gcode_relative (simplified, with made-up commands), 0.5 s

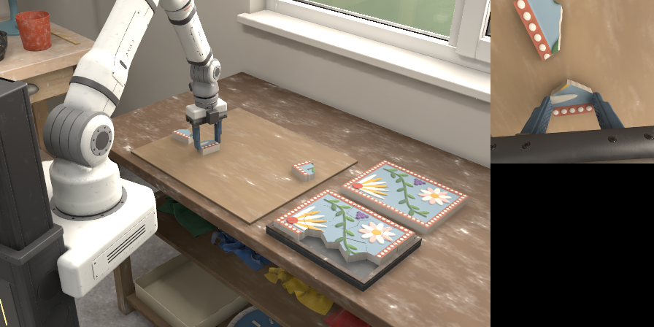R 568 11 38, 0 0 -100, 88 -48 0, 57. Base. Camera -742 -825 873, 76 41 -51, 48 -88 1

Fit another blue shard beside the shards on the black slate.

G91 G1 X-22.9 Y-38.2 Z41.9 A0.3 B0.4 C-6.9 S47.2
